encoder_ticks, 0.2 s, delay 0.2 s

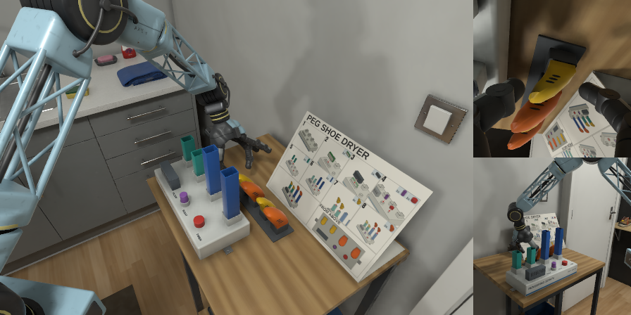R joints 18 42 0 94 -29 55 37, 678 -317 99, -25 -33 -91, 81 -59 -1, 63, tips 0 -44 176, 30 124 157, 0 42 178, -30 125 157. Torso joints 479. Base. Camera -33 -448 753, 75 15 -64, 17 -99 -3
2252,2530,2049,3119,1723,2676,2469,63,0,-44,176,30,124,157,0,42,178,-30,125,157,479,0,0,2048

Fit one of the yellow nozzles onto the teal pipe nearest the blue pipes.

2267,2574,2037,3111,1713,2635,2468,64,0,-45,176,30,124,157,0,42,179,-30,125,157,479,0,0,2048
